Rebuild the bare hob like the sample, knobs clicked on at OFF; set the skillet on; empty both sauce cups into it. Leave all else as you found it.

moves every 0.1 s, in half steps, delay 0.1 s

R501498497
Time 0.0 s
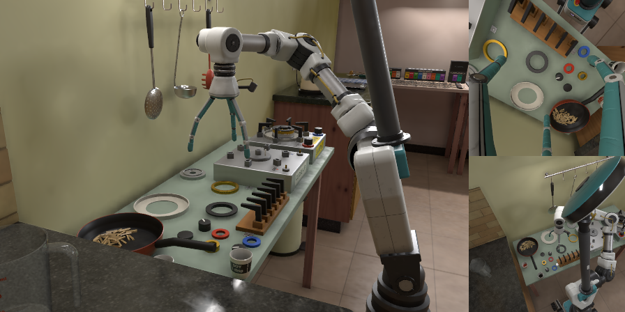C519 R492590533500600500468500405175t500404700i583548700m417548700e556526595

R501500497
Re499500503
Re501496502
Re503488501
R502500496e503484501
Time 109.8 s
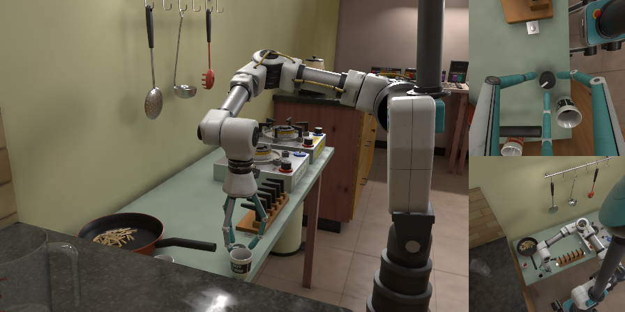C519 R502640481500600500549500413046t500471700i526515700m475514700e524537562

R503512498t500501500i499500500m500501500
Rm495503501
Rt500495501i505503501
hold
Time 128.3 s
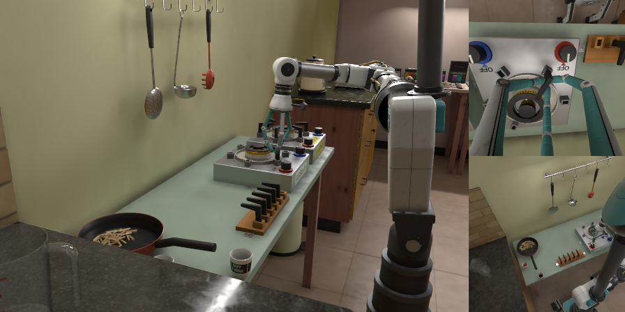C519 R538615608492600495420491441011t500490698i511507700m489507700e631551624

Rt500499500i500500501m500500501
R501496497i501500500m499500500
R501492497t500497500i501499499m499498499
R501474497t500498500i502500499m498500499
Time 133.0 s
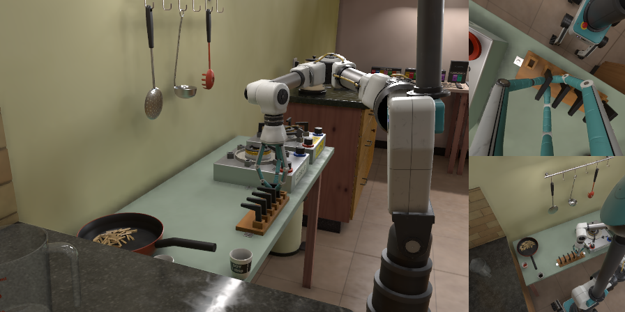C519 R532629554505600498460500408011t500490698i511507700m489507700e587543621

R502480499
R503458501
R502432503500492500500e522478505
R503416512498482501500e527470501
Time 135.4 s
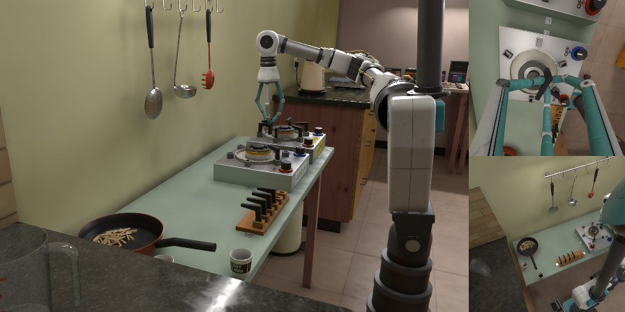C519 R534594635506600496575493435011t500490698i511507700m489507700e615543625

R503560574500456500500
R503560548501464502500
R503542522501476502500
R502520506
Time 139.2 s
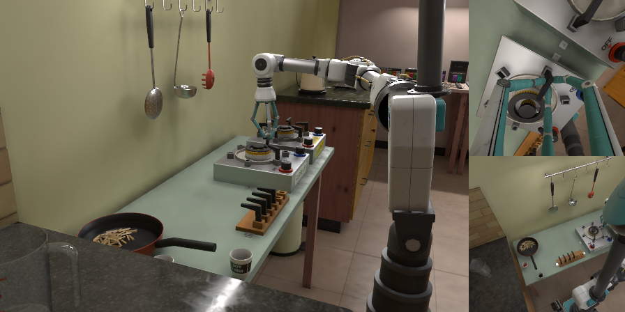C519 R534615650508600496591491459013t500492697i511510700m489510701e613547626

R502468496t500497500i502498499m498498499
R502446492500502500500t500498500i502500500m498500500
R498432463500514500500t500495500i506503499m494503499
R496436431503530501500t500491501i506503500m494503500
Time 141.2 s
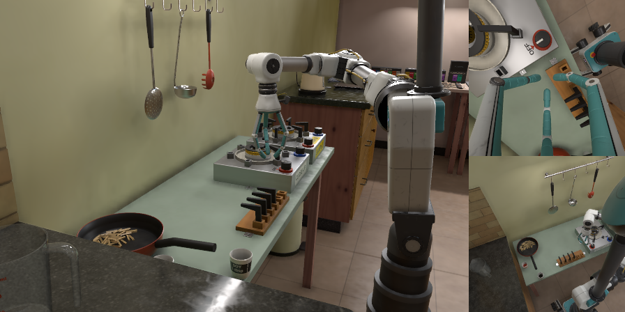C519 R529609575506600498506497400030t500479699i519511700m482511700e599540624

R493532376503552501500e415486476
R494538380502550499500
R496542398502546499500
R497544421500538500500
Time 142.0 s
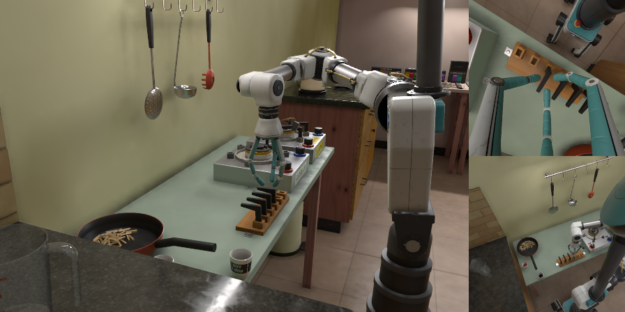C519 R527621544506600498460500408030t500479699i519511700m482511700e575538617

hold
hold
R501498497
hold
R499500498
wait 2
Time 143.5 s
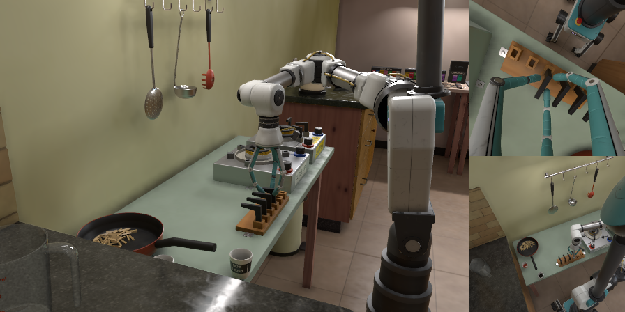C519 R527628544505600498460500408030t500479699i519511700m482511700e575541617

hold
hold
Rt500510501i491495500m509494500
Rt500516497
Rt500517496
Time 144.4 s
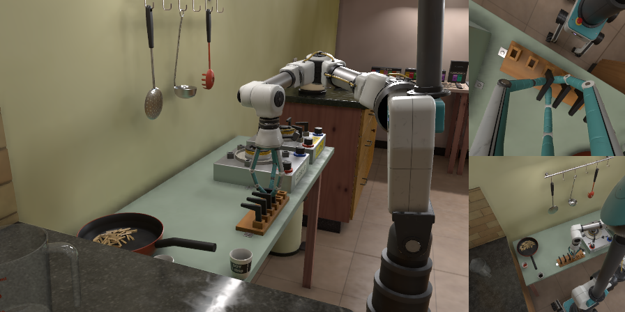C519 R528629544505600498460500408013t500493697i511511701m488511701e575542617

Ri489478493m511479493
Ri489477492m511477492
hold
hold
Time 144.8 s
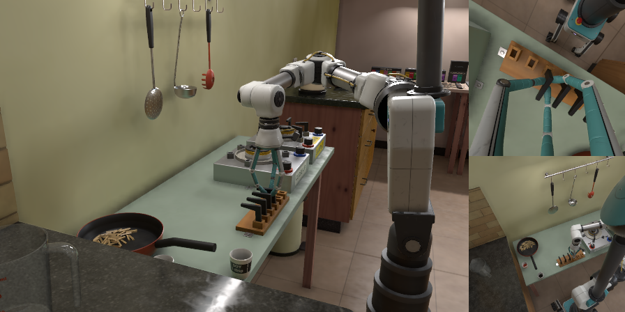C519 R527629544505600498460500408011t500491697i511508700m489508700e575542617

hold
R501476497
R501456497
R500434500500494500500e514468500
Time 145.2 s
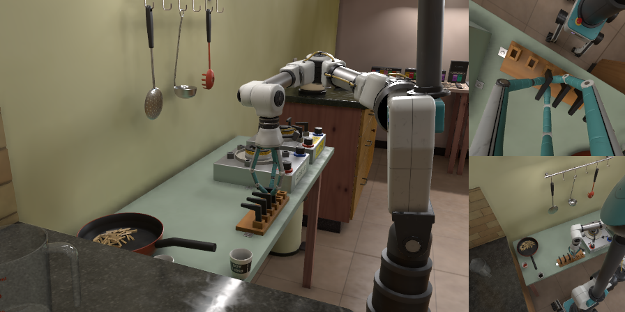C519 R527627544505600498460500408011t500491697i511508700m489507700e575541617

R501426504502486499500e519466504
R497428521500472500500
R495438537500462500500
R493452552500454500500
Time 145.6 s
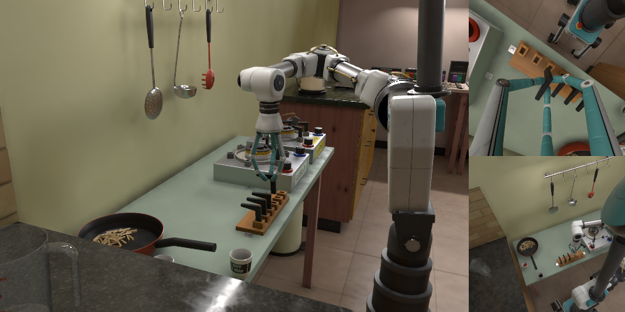C519 R527616546505600498469500405011t500491697i511507700m489507700e577536617

R492460560500450500500
R491466563500450500500
R489468564500450500500
R489472567500450500500
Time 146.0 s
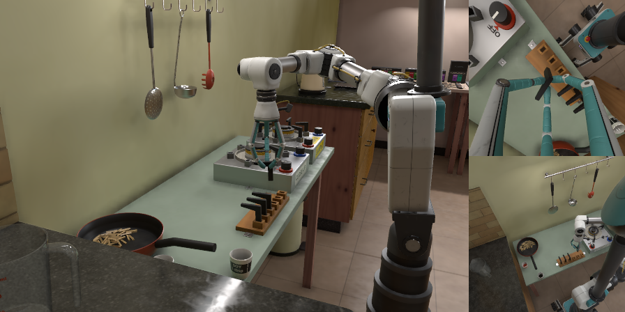C519 R525610557505600499496499400011t500491697i511507700m489507700e584536619

R489474567500450500500
R489476567500448500500
R490478569500450500500
R490480569499450498500
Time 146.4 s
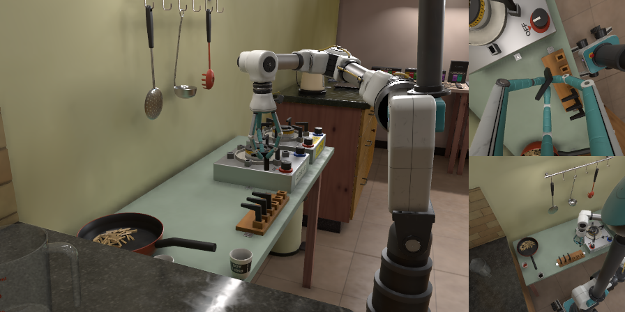C519 R523606568505600500525498403011t500491697i511507700m489507700e590537621

R490480569499450498500
R488482570500448500500
R488482570500448500500e526502507
R488484570500450500500e525500505
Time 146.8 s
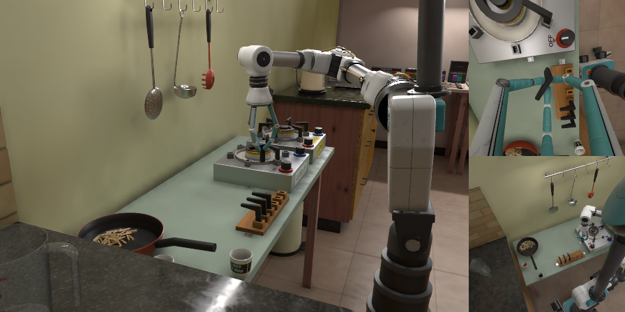C519 R521603580506600500552497414011t500491697i511507700m489507700e594539623

R490484569500450500500
R488484570500450500500
R488486570500450500500
R488486570499450498500
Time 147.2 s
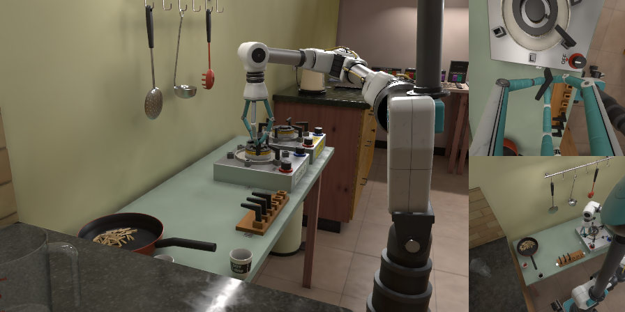C519 R519601592506600501574496433011t500491697i511507700m489507700e597539623

R488488570499450498500
R489490571499448498500
R489490571500448500500
R489492571500450500500
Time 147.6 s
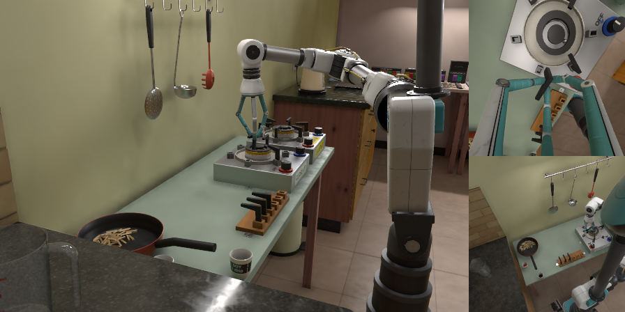C519 R517600604507600502590495457011t500491697i511507700m489507700e598539624

R488492570500450500500
R490494569499450498500
R488494570499450498500
R489496571499450498500e493494500
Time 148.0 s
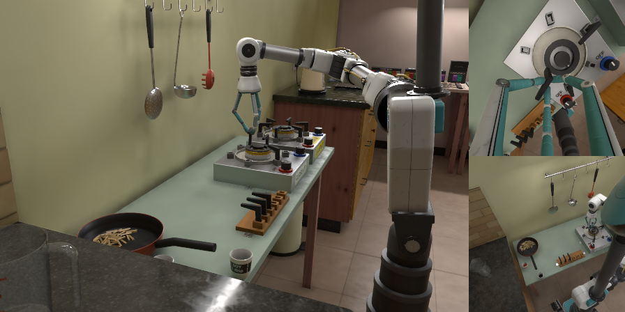C519 R515599617506600503599494484011t500491697i511507700m489507700e598540624

R488498570499450498500
R489500571500448500500
R490500569500448500500
R489504571499448498500
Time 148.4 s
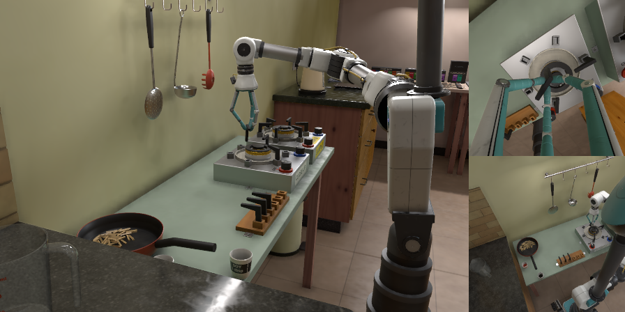C519 R513599629507600503599493513011t500491697i511507700m489507700e597539623

R490506569499450498500
R489512567499450498500
R489518564499450498500
R492526553499454498500
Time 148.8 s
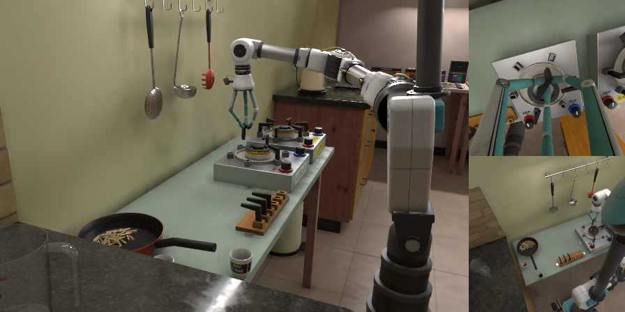C519 R511601641507600504591492541011t500491697i511507700m489507700e594540623

R495528539501462497500
R499522520502474499500
hold
hold
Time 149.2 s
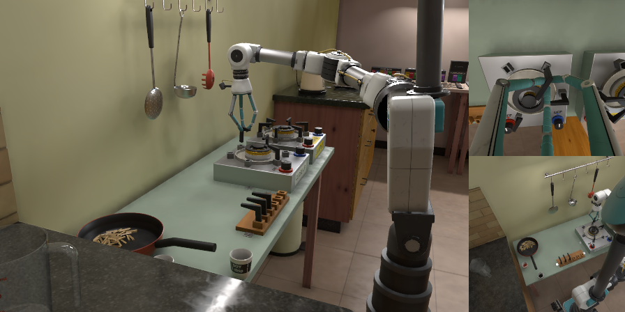C519 R510606648507600505581491559011t500491697i511507700m489507700e592541622

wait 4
R502494496
hold
hold
R499500496499500498500
R499506496
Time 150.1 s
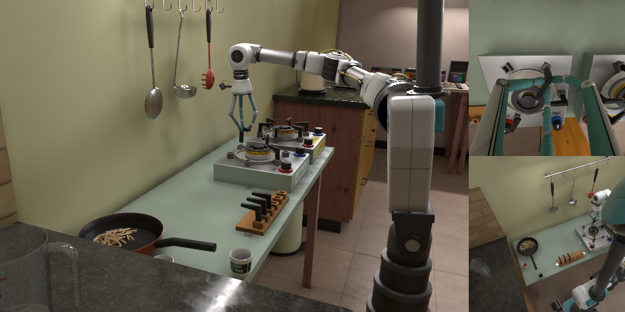C519 R510606648507600505580491559011t500491697i511507700m489507700e592541623

R499512496498502497500
R499516496
R501516497
R499514496
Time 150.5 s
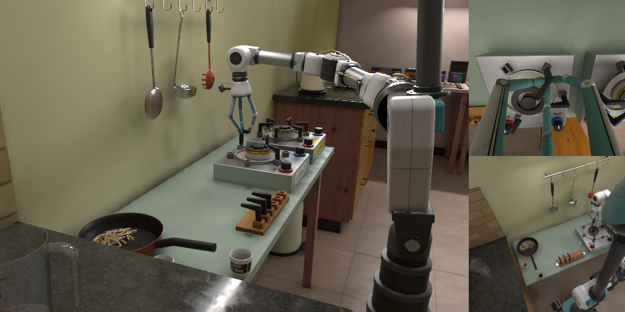C519 R510609648508600504580491559011t500491697i511507700m489507700e591542622

R501508497
hold
hold
hold
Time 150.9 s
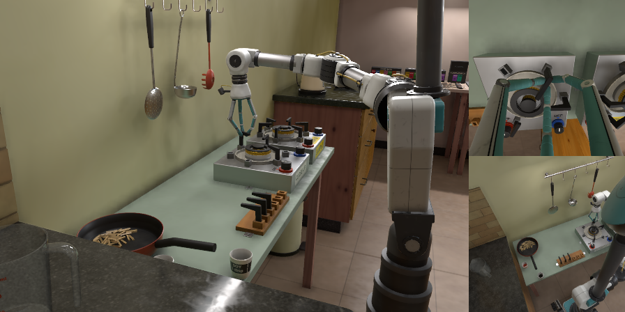C519 R509611648509600504580491559011t500491697i511507700m489507700e590543622

R502512496
R502526496
R502526496
hold
hold
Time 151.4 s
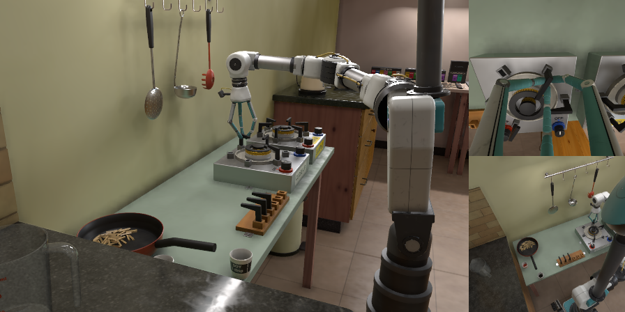C519 R509614648509600504580491559011t500491697i511507700m489507700e591544623

hold
Rt500517494i499499500m501499500
Rt500506498
R501494497t500499500i500499500m500499500
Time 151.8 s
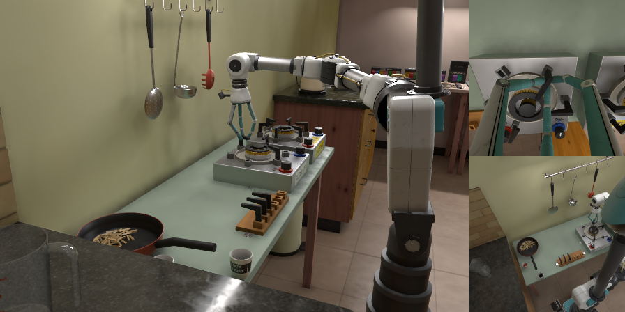C519 R509615648508600504580491559012t500491697i511508700m489508700e591544623

R502490499t500497500i501498499m499498499
R501468497t500497500i502499499m498498499
R502448489500498500500t500498500m497500500
R506444453500494500500t500494501i506502500m493503500
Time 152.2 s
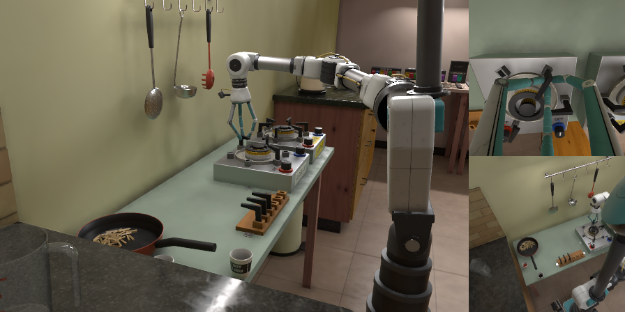C519 R509614648509600504580491559016t500488698i512509700m488509700e591544623

R513458413497488499500t500492501e521486503
R517478379497484499500t500494501m496501499
R519494361496482501500
R520504354496482501500t500499501m500499500
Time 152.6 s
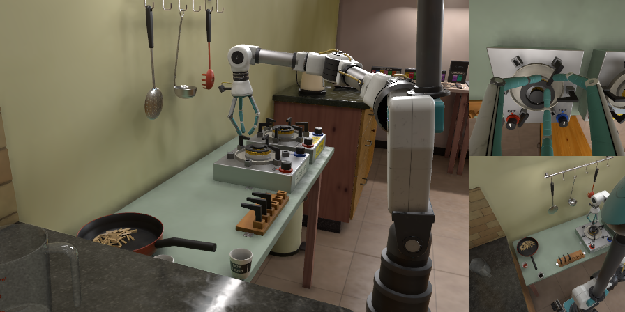C519 R511606637508600504577491563029t500480699i518511700m481511700e594541623

R520508351496482501500
R521512353494480499500
R521512353494480499500e497500499
R520514354496480501500
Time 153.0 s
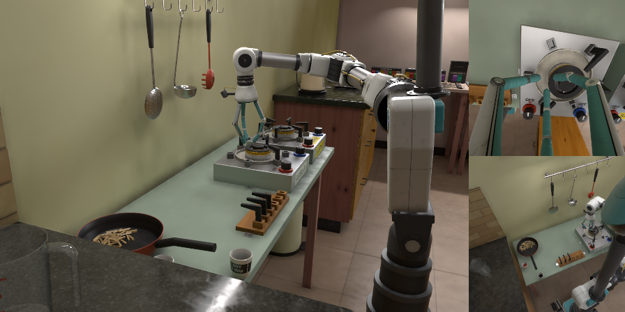C519 R514608613507600503570493571030t500479700i518511700m481511700e596542624

R520514354494482502500
R520516354494482502500
R520516354494482502500
R520518354496480501500
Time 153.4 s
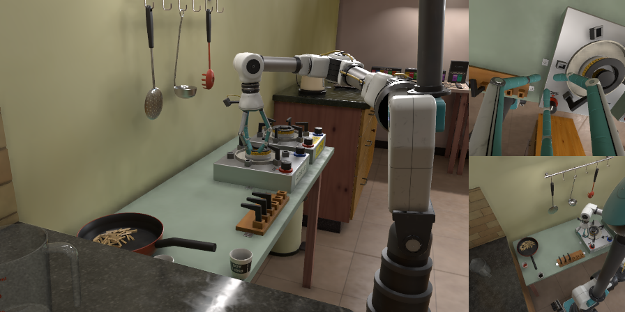C519 R517611589506600502562495578030t500479700i518511700m481511700e594542623

R520518354496480501500e448498486
R521520355496480501500e440494482
R519522357496480501500
R519522357496482501500
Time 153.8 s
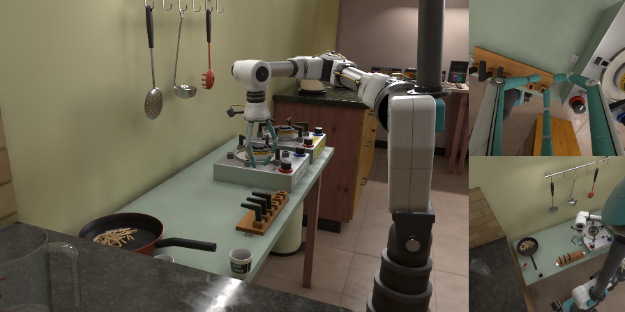C519 R520614565506600500552497585030t500479700i518511700m481511700e584542620

R518524359496482501500
R516526378496484501500
R514526405496486501500
R510518441e471502485
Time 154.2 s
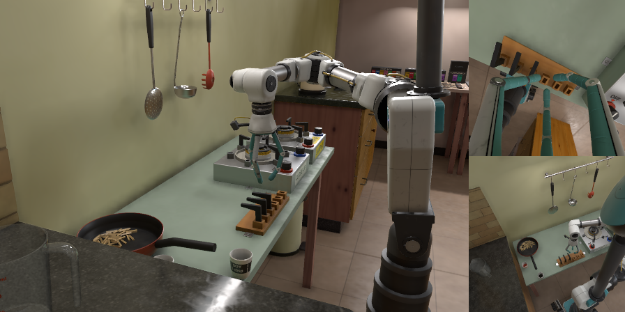C519 R522618543506600499543498590030t500479700i518511700m481511700e570541615

Re492498495
R502500489
hold
hold
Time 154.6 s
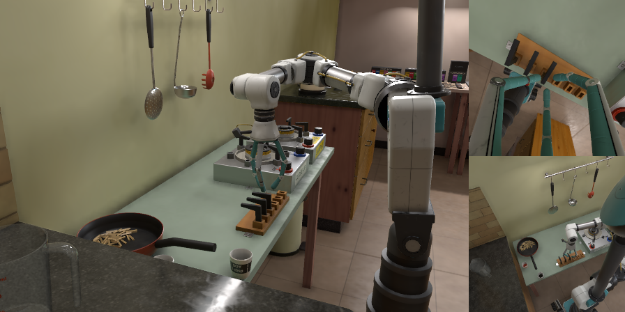C519 R523621535505600498540500592030t500479700i518511700m481511700e566541612

hold
hold
hold
R500498500
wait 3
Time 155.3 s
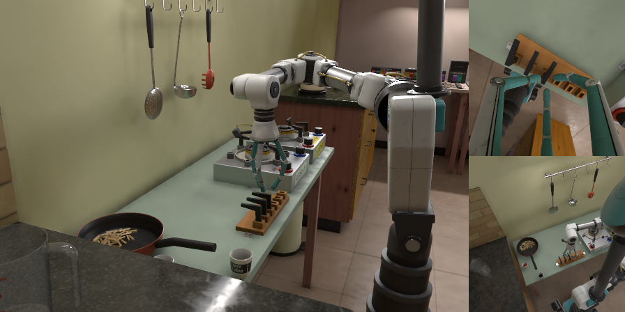C519 R523621535505600498540500592030t500479700i518511700m481511700e566541612

hold
R501514497
R502528496499500498500
R502540496
R502540496
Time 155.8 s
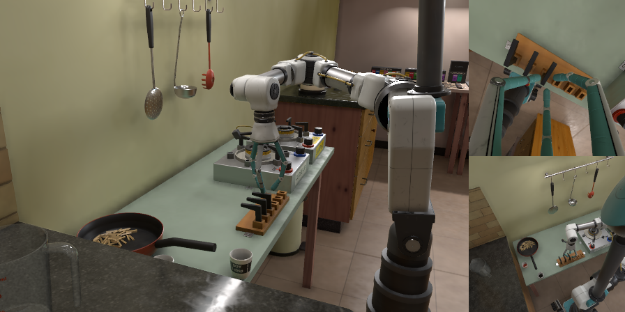C519 R523623535506600498540500592030t500479700i518511700m481511700e565542612

R503528498
R503514498
hold
hold
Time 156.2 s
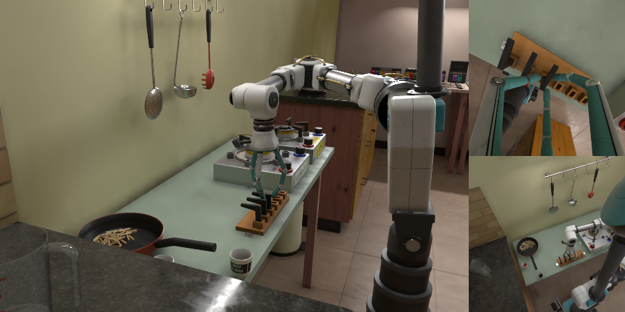C519 R524628535506600497540500592030t500479700i518511700m481511700e565545612

hold
Rt500511500i491494499m510495499
Rt500517496
Rt500518495i493496500m507496500
Rt500520493i496497500m504497500
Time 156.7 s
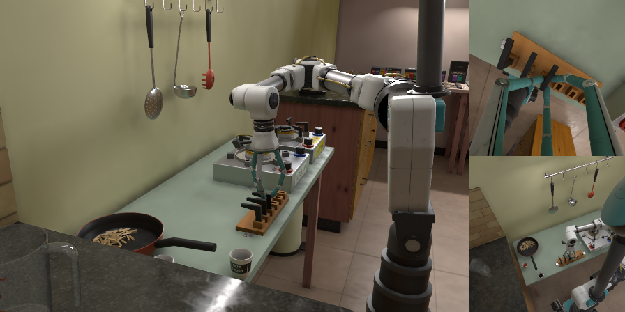C519 R524628535506600497540500592014t500488699i512508700m488508699e565545612

Rt500520492i493493499m506492499
Rt500520491i491488497m508487497
Rt500520491i490483495m509482496
Ri489479493m510478494
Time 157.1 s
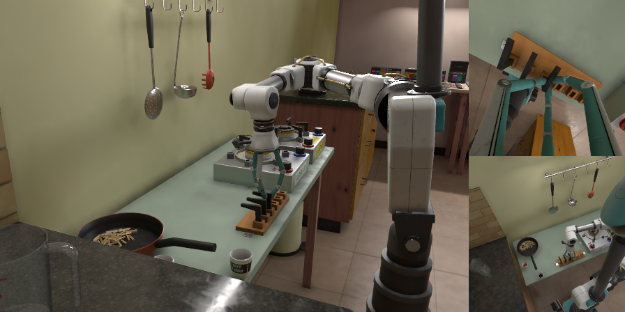C519 R524628535506600497540500592012t500493697i511510701m489510701e565545612

Ri490477492m510477492
hold
hold
hold
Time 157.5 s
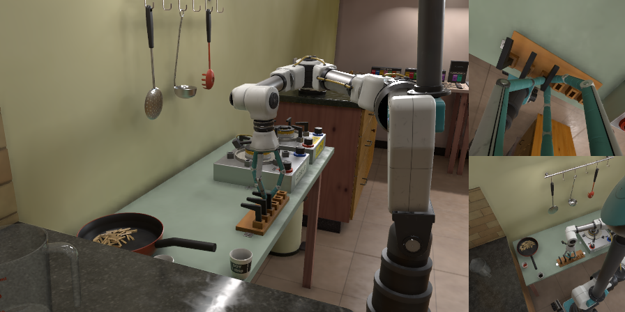C519 R524628536506600497540500592011t500490698i511507700m490507700e565545612

R499478496
R502458499
R508432509499496503500
R522418526501492502500
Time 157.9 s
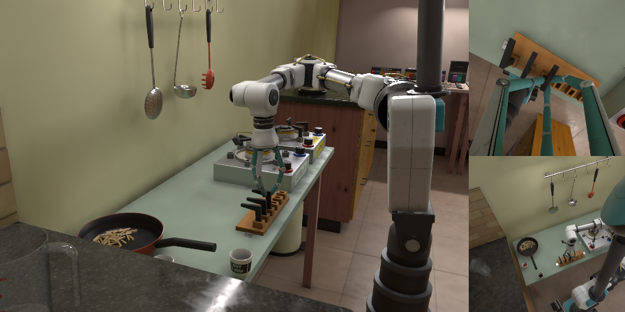C519 R524625536506600497540500592011t500490698i511506700m490507700e565544612

R539416553502486503500
R555426581504484502500
R562436603504482502500
R564446613504480502500e646500548
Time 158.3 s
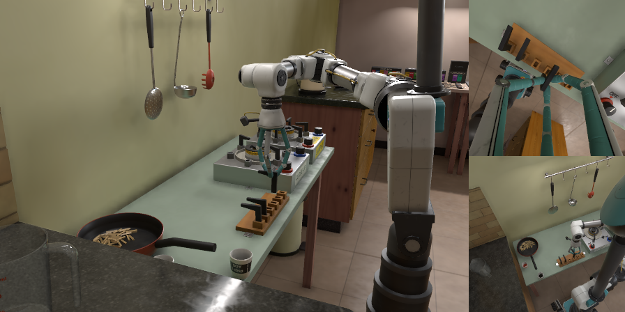C519 R530612545504600499533500594011t500490698i511506700m490506700e575540617

R561454620504480502500
R556460623504480502500
R551464627506480501500
R546468630506480501500
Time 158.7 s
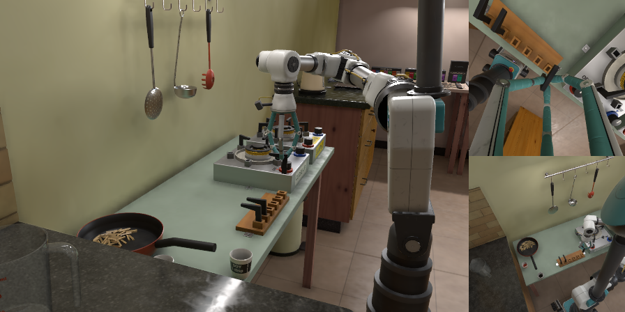C519 R539605566503600500522499598011t500490698i511506700m490506700e599541624

R540474631506480501500
R534478633506480501500
R531482635506480501500
R524486637507480500500
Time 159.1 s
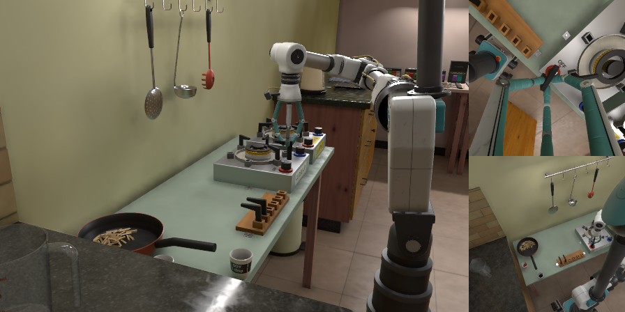C519 R546601588501600503511497599011t500490698i511506700m490506700e620546625

R518492638507480500500
R514498639507480500500
R508506638507480503500
R505516633507480503500
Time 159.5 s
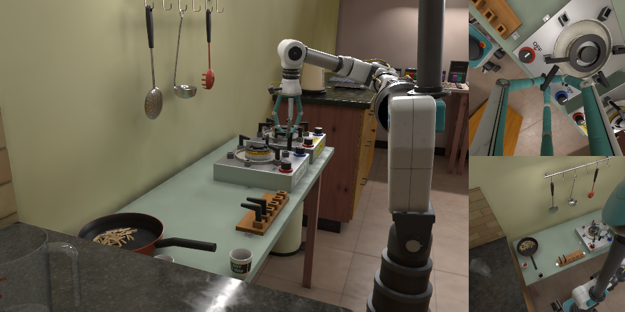C519 R548600612500600506499494600011t500490698i511506700m490506700e631550624

R501528609507482503500
R499534579506486501500
R499528543
R500512519503496501500
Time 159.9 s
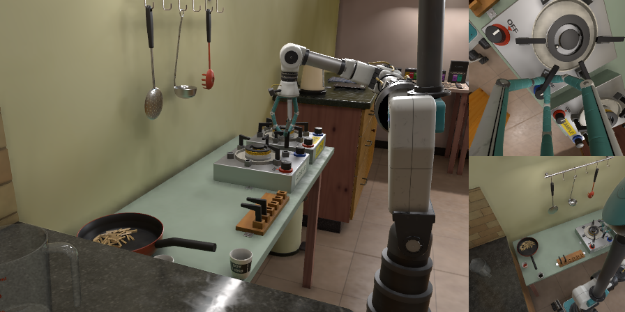C519 R548605630499600508490492599011t500490698i511506700m490506700e636552623

R501502502
hold
hold
hold
R498498494507502496500
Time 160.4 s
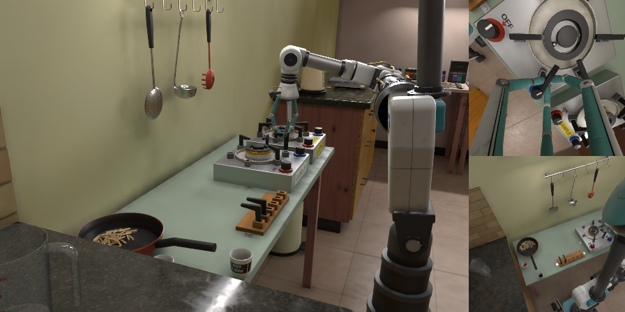C519 R548607631498600509489491599011t500490698i511506700m490506700e637552623

R497500492512504492500
R496504491513504491500
R499508491512504492500
R500512493
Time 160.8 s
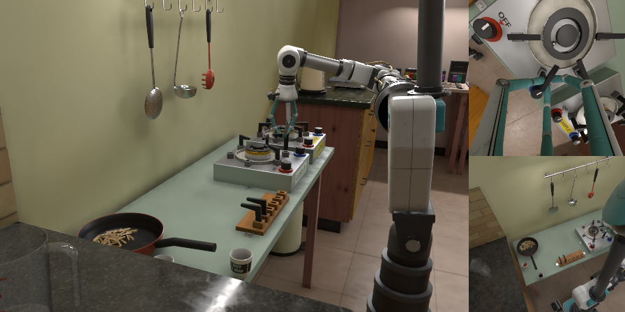C519 R548607631502599513490487599011t500490698i511506700m490506700e634552624

R501514494
hold
hold
R502504499
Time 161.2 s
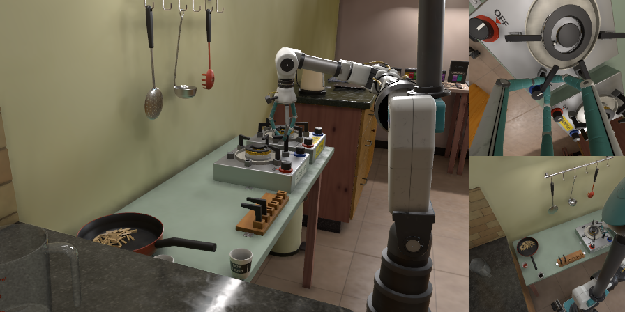C519 R548609631504599516491484598010t500490698i511506700m490506700e633552624

hold
hold
R502498499
R502492499
R502486499
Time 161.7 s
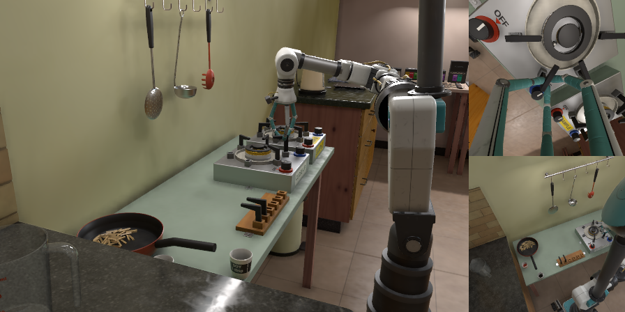C519 R548609631504599516491484598010t500490698i511506700m490506700e633552624

R502480499
hold
hold
hold
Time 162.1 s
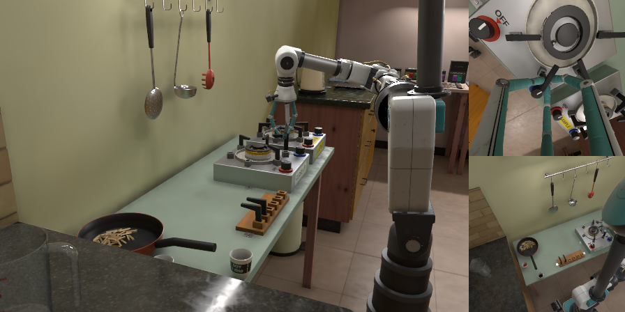C519 R548607631504599516491484598011t500490698i511506700m490506700e633551624

hold
R503498498495500503500
R504500499490498507500
R506504501487498506500
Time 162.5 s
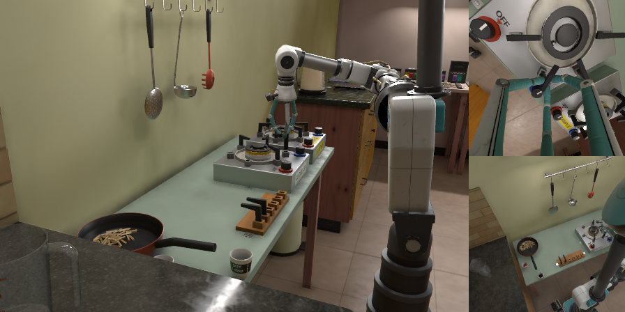C519 R548607631503599515491485598011t500490698i511506700m490506700e633551624

R503508501
R502512499495500503500
R501514497
hold
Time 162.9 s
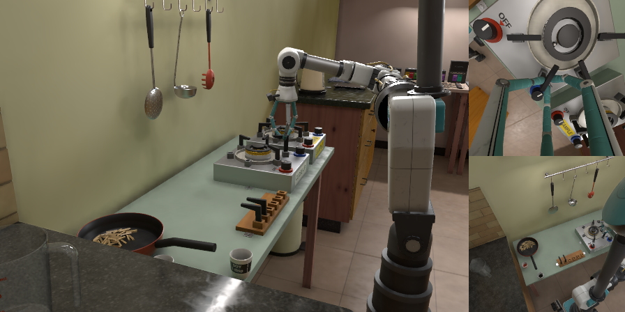C519 R548609631501600510490490599011t500490698i511506700m490506700e635552624

R502502496500500500500
hold
hold
hold
hold
